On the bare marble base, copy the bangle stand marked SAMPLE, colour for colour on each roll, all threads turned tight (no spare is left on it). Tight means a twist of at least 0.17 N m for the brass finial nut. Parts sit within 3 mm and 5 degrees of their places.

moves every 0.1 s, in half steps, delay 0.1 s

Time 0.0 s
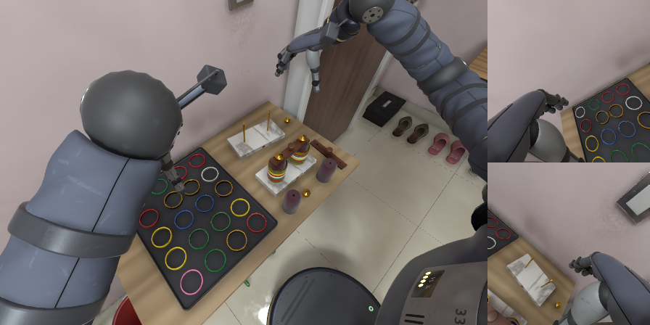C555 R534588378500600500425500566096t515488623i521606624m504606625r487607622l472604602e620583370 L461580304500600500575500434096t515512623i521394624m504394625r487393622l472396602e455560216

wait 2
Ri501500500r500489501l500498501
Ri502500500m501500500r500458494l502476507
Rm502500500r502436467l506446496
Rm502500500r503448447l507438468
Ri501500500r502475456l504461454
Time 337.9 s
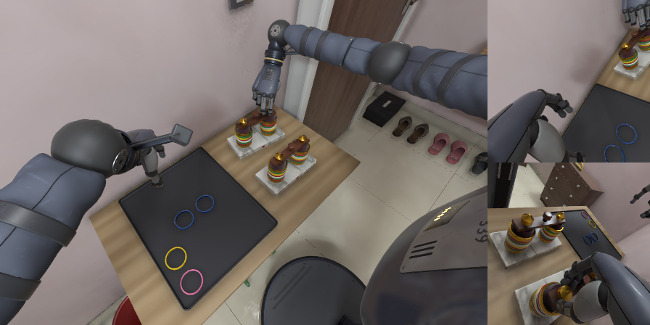C555 R520628397500600500462500408020t514529625i524563626m507564625r490540566l479540559e585575372 L452598317500600500526500404064t515493624i524414626m506414626r490460566l479462559e441547215

Rt501510498i499496499m500497499
Rt503523493i498491496m499493496r500500498l500500498
Rt504533488i497486495m499489494r500500497
R500500500500512500500t505534486i497484494m499487493l501500497
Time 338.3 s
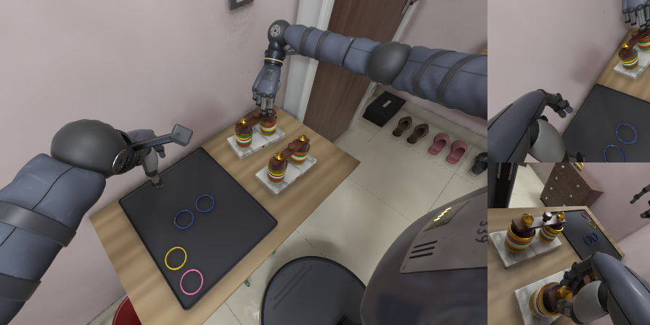C555 R520628397500600500462500408018t514530625i524562626m507562625r490540566l478540559e585575372 L452598317500600500526500404064t515493624i524414626m506414626r490460566l479462559e441547215

R500500500500536500500r500500497
R500500500500560500500t505531487m499487494r500500497l501501498e576520511
R500500500500580500500l501501498
R500500500502592501500i497483493r500500497l500500498
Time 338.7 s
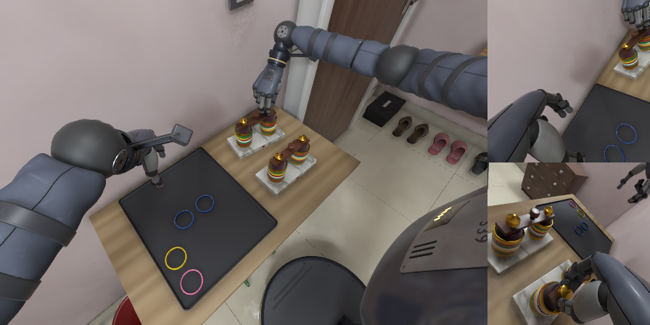C555 R520629397501600500439501420015t514532624i524562626m506562625r490540562l479540556e594578373 L452598317500600500526500404064t515493624i524414626m506414626r490460566l479462559e441547215

R500500500502594501500l500500498
R500500500499586502500
R500498500499572502500r500501498l500501498
R498498499499556502500
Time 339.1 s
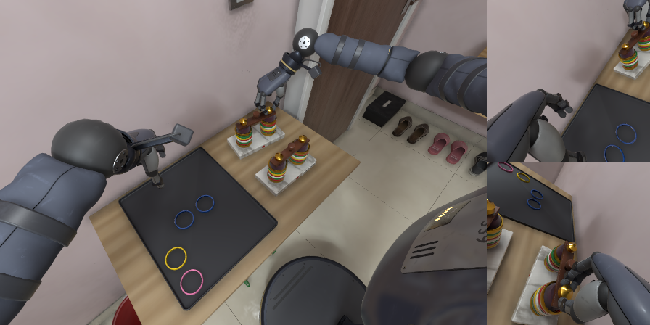C555 R520629397501600500403501476015t514532624i523562625m505562625r490540559l479540553e614582373 L452598317500600500526500404064t515493624i524414626m506414626r490460566l479462559e441547215

R497498501499542502500e522494501
R499498502500534500500r500501498l500501499
R499498502500534500500
R499498502502534501500
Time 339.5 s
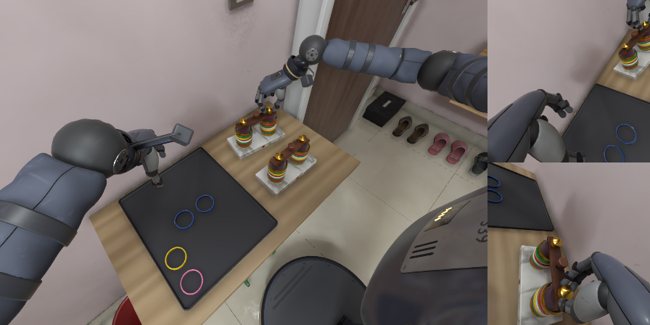C555 R520629397500600500401500510015t514532624i523562625m505562625r490541557l478541552e619581372 L452598317500600500526500404064t515493624i524414626m506414626r490460566l479462559e441547215

R499498502502534501500t505531487r499502499
R499498502500534500500
R499498502500534500500
R499498502500534500500
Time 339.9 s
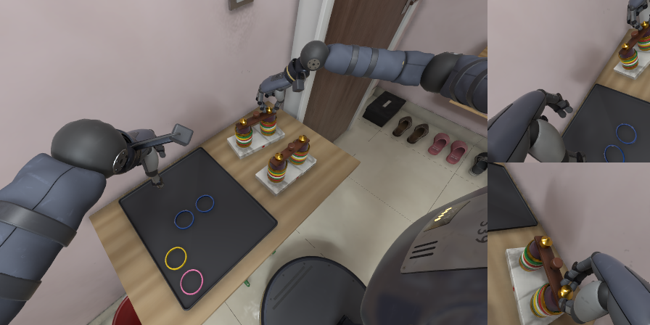C555 R520629397500600500406500535015t513532624i523562625m505562625r490543556l478542551e621582372 L452598317500600500526500404064t515493624i524414626m506414626r490460566l479462559e441547215

R498498504500534500500
R500498504501534498500
R500498504501534498500
R500498504500534500500
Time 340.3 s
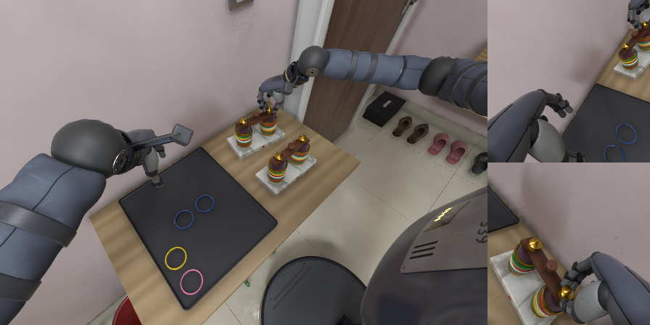C555 R520629397500600500418500557015t511532624i523561625m505562625r490543556l478542551e620584371 L452598317500600500526500404064t515493624i524414626m506414626r490460566l479462559e441547215

R501498503500534500500t510531487i498484494
R500498504501534498500
R500498504501534498500
R501498503501536498500e478504499
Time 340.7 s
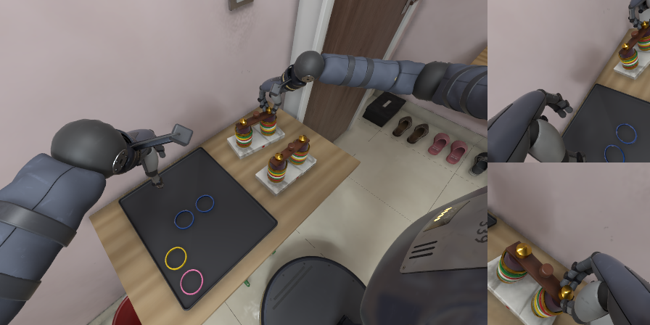C555 R520629397500600500435500576015t509532624i524560625m506563625r490543556l478542551e617587370 L452598317500600500526500404064t515493624i524414626m506414626r490460566l479462559e441547215

R503498503500536500500t513532487m500485493
R502498505500528500500
hold
R503498503
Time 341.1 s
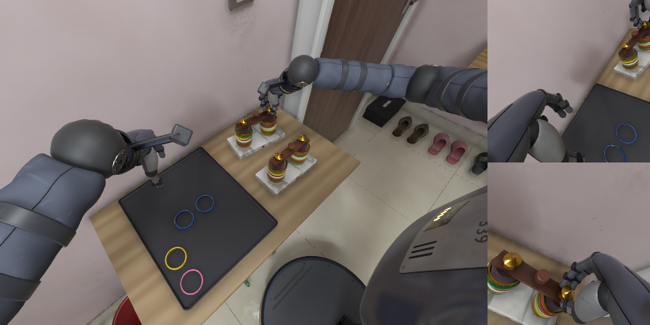C555 R519629397499600500454499589014t510532624i525559625m506563625r490543556l478542551e612588369 L452598317500600500526500404064t515493624i524414626m506414626r490460566l479462559e441547215

hold
Rt514532487
Rt507517495i498493498m499492497
Rt499500500i500499500m500499500
R503498503499488497500t500499500i500501500m500501500
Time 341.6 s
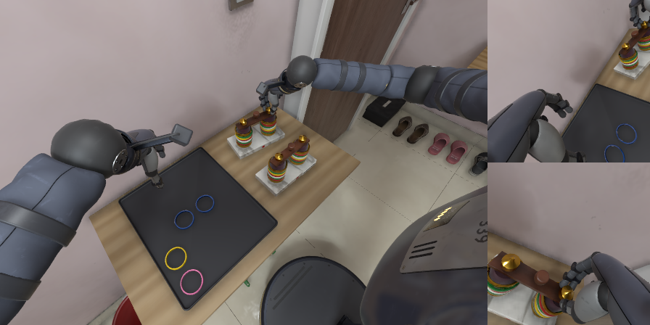C555 R519629397499600500455499589015t510532624i525559625m506563625r490543556l478542551e612589369 L452598317500600500526500404064t515493624i524414626m506414626r490460566l479462559e441547215

R503498503499466497500t500498500i500503500m500503500
R504500502499440497500t500498499i500504499m500504499
R502500501498418499500t501495499i500507500m500505500r500499502l500499501
R502500501500416500500t503496499i499506500m500502500r501496503l501498505
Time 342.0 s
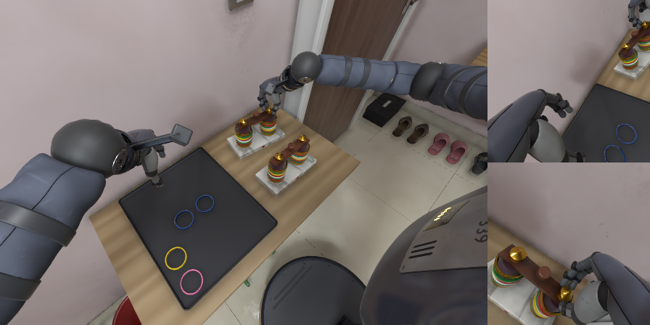C555 R520628397501600500434500575022t510528625i525562625m506566625r490543556l478542551e616586370 L452598317500600500526500404064t515493624i524414626m506414626r490460566l479462559e441547215

R502500501500428500500t504498500r500499505l500499503
R500502500499450502500r500499503l501499506
R500500500499476502500r500501505l500499504
Rt501501500
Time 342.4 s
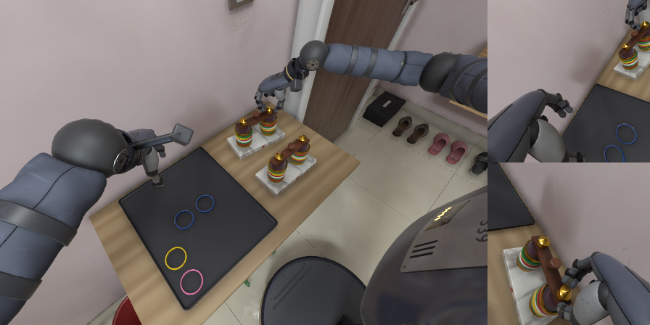C555 R520628397501600501407500536029t513524624i524568625m506568625r490541560l478540555e620582372 L452598317500600500526500404064t515493624i524414626m506414626r490460566l479462559e441547215

Rr500501503
Rr500500502l501500501
R501500498500498500500
R499500497500490500500
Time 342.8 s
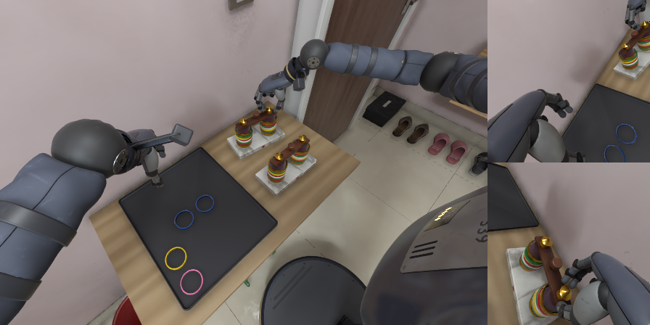C555 R520628397500600500405500530028t514525624i524568625m506568625r490541565l479539559e621582372 L452598317500600500526500404064t515493624i524414626m506414626r490460566l479462559e441547215

R499500497500486500500r500499501
R500500500500484500500
R500500500498488499500
hold
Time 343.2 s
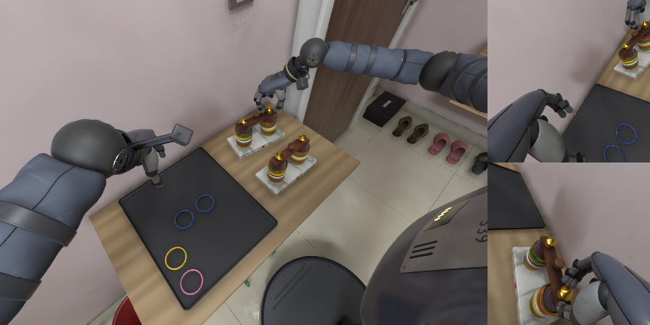C555 R520628397500600501402500521028t514525624i524568625m506568625r490540566l479539559e620582372 L452598317500600500526500404064t515493624i524414626m506414626r490460566l479462559e441547215

hold
Rt501503500i500497500m500496500
Rt501504500i500496500m500495500
Ri500496500
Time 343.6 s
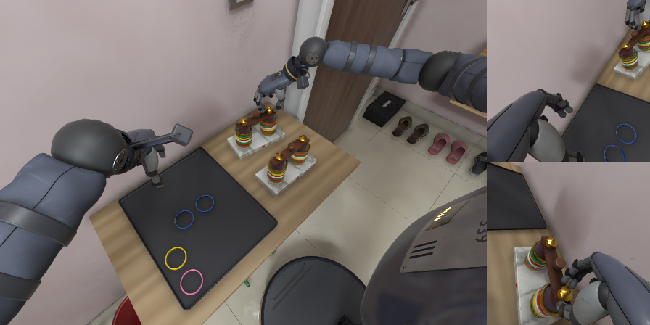C555 R520628397500600500402500519025t515527624i524567625m506566625r490540566l479539559e620581372 L452598317500600500526500404064t515493624i524414626m506414626r490460566l479462559e441547215

Rt500503500i500496500m500495500
Rt500498500i500496500m500495500
Ri500496500m500501500
Ri500495500m500501499
Rt500501500i499500500m500498499
Rt501515497i498494498m500491497r500500499l500500499
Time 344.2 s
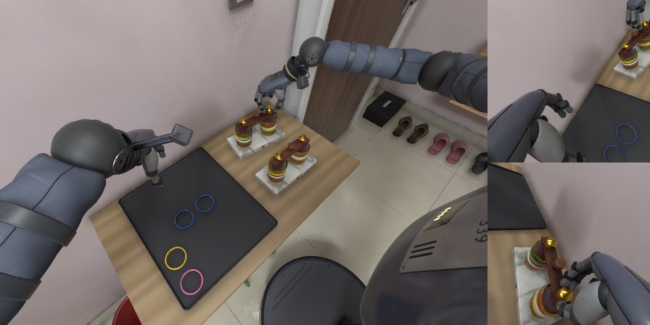C555 R519628397500600500402500519022t515526624i525561626m506564625r490540566l479539559e620581372 L452598317500600500526500404064t515493624i524414626m506414626r490460566l479462559e441547215

Rt503528491i497488495m499485494r500500497l500500497
Rt503527490i498487495m499485494
R502500501500508500500t503526490i498487495m499485494r500500497
R502498501500518500500t503528489i498486495m500484493r500500497l501501498
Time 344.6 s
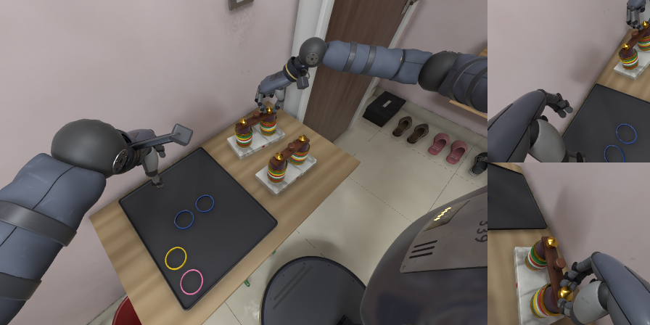C555 R520629397500600500402500520016t515530624i524560625m506561625r490540563l479539557e620582372 L452598317500600500526500404064t515493624i524414626m506414626r490460566l479462559e441547215

R500498500502528501500t504531487i497484494m500482492l501501498
R500498500502534501500t505534485i497482493m499480491r500500497l501501498e502498501
R500498500500534500500t506533486i497484494m498481491r500500497l500500498
R502498501500534500500t508534484i496484493m499480490l500500498
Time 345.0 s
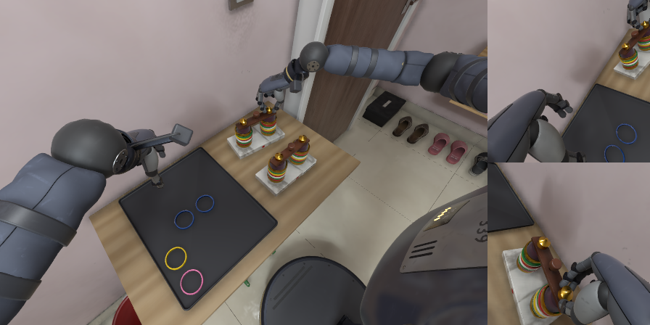C555 R520629397500600500408500540014t512531624i525558625m505560625r490540560l479540554e621582372 L452598317500600500526500404064t515493624i524414626m506414626r490460566l479462559e441547215

R500498500500536500500t509535484i495484493r500501498l500500498
R500498500500536500500l500501498
R498498495498536499500i495481492r500501498
R499498493499534497500
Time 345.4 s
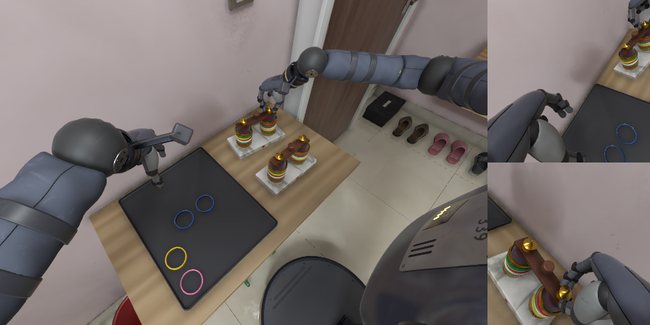C555 R520629398499600500422499563015t512530624i524560625m511561626r490541557l479541552e620584371 L452598318500600500526500404064t515493624i524414626m506414626r490460566l479462559e441547215

R500498496499528497500t510535483i497481492m494479489r499501499l500501499
R500498496498522499500
R502498496500512500500t515535483r499502499
R500498496500504500500m501486492
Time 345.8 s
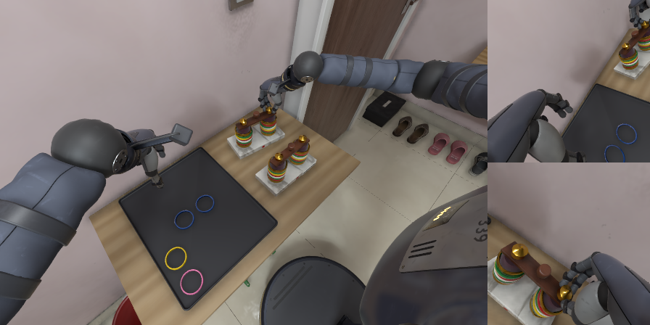C555 R520629397500600500436500577011t509532623i526560625m503556624r490542556l478542551e617586370 L452598317500600500526500404064t515493624i524414626m506414626r490460566l479462559e441547215

R497496497i494480491m503490494
hold
Rt510525490i495483493m502492495
Rt502509498i500493498m499497499
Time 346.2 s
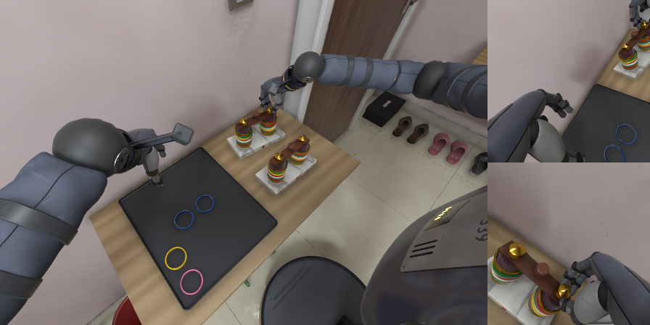C555 R521629398500600500437500578011t513533623i524563626m505555623r490543556l478542551e617586370 L452598318500600500526500404064t515493624i524414626m506414626r490460566l479462559e441547215

Rt498500500i501499500m498500500
Rt498498500i501501500m498502500
Rt500498499i501502499m499503499
Rt501497499i501503499m499504499
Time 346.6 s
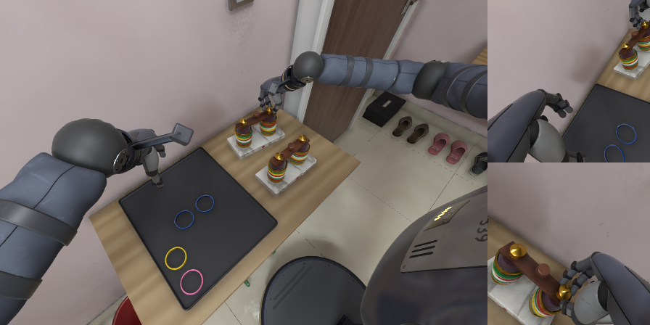C555 R520629397500600500437500578015t510530623i526563626m503557624r490543556l478542551e617586370 L452598317500600500526500404064t515493624i524414626m506414626r490460566l479462559e441547215

Rt503489501i499511500m500515501r500498504l500498504
Rt505481501i499515500m501524501r500499504l500499503
Rt504485501i498512500m503522501r500498507l501498506
Rt502494500i498507500m503510500l500500503
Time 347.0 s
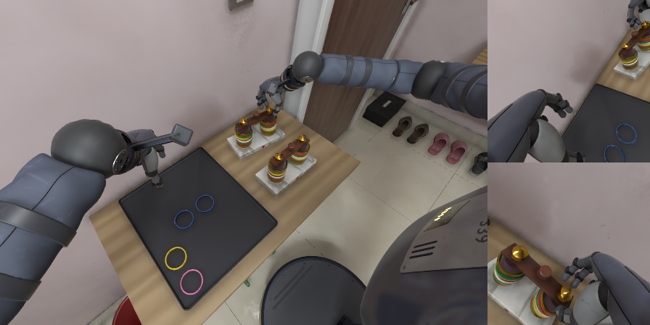C555 R520628397500600500437500577045t514516624i526575625m503576625r490541559l478541554e616586370 L452598317500600500526500404064t515493624i524414626m506414626r490460566l479462559e441547215

Rm502500500r500500504l500500503
Rr500500502l500500502
R500496500r500500502
R500476500t500501501
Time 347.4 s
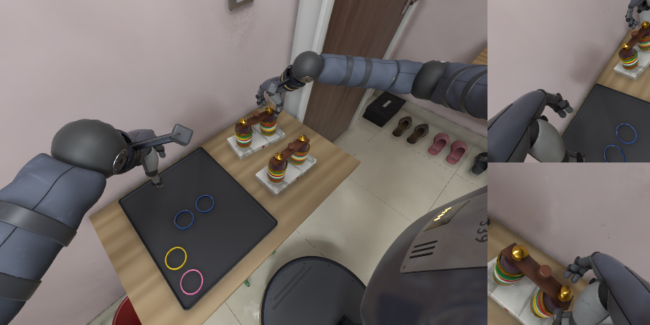C555 R520628397500600500437500577051t515514624i524580625m506580625r490541564l478540558e616586370 L452598317500600500526500404064t515493624i524414626m506414626r490460566l479462559e441547215

R500454500500504500500m501500501r500500502l501500501
R502446505500516500500
R503450508500528500500
R502454512500534500500l500499501
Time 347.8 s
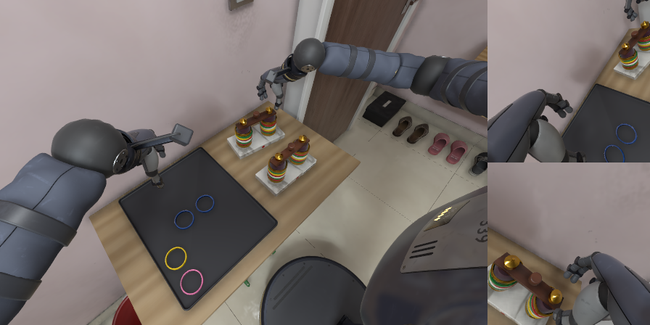C555 R520619398500600500443500582050t515514625i524580625m506580626r490541566l479540559e615584371 L452598317500600500526500404064t515493624i524414626m506414626r490460566l479462559e441547215

R502462512500536500500e470482509
R502464512501536498500e468484508
R503464512501536498500
R504464511500536500500
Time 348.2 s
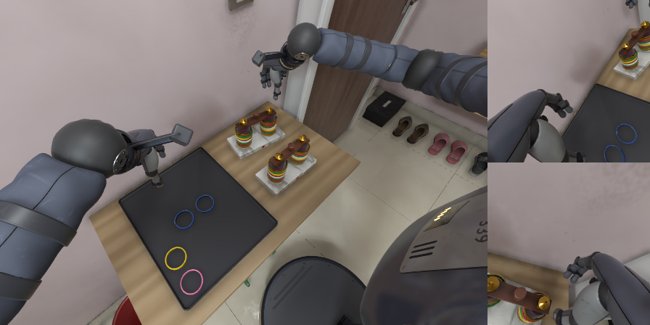C555 R521611400500600500468500595050t515515625i524580625m507580626r490541566l478539560e609581373 L452598317500600500526500404064t515493624i524414626m506414626r490460566l479462559e441548215

R502464510500534500500
R502466512498534499500
R503464512500536500500
R503466512501536498500
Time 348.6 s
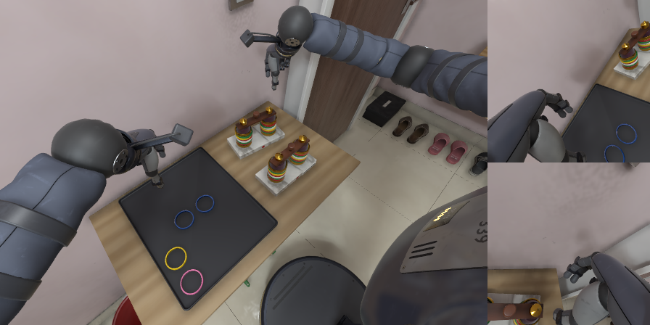C555 R521603403500600500494500600050t515515625i524580625m507580626r490541566l478539560e601579374 L452598317500600500526500404064t515493624i524414626m506414626r490460566l479462559e441548215

R502468510501532498500
R501474507500524500500
R502482505500518500500
hold
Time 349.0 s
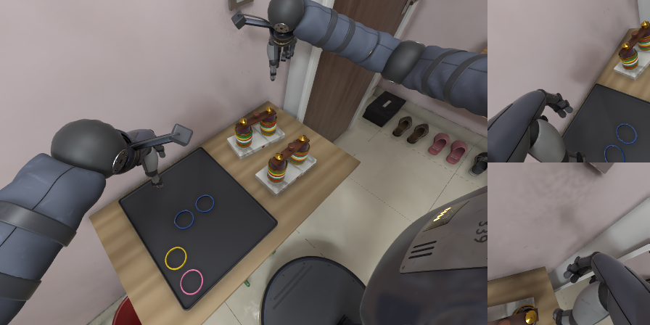C555 R522597405500600500515500599050t515515625i524580625m507580626r490541566l478539560e594576374 L452598317500600500526500404064t515493624i524414626m506414626r490460566l479462559e441548215

hold
R500500500
hold
hold
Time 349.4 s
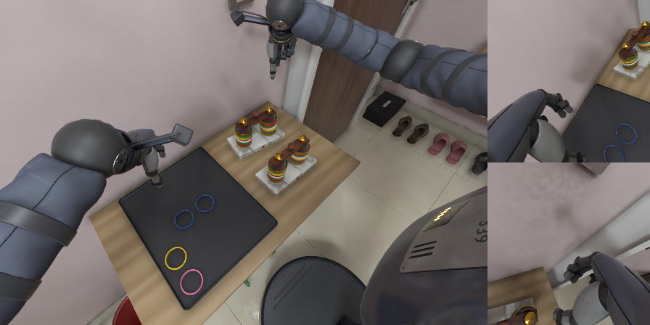C555 R522596405500600500519500598050t515515625i524580625m507580626r490541566l478539560e593575374 L452598317500600500526500404064t515493624i524414626m506414626r490460566l479462559e441548215

hold
hold
hold
hold
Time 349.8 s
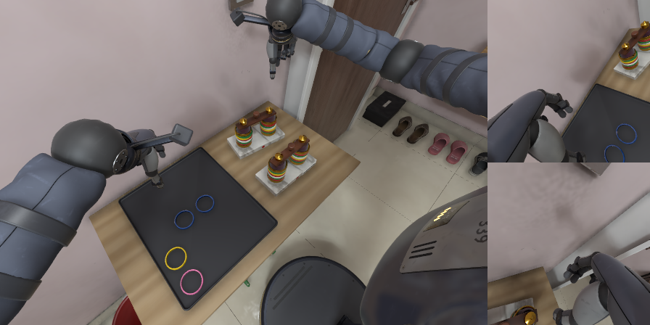C555 R522596405500600500518500598050t515515625i524580625m507580626r490541566l478539560e593575374 L452598317500600500526500404064t515493624i524414626m506414626r490460566l479462559e441548215

done
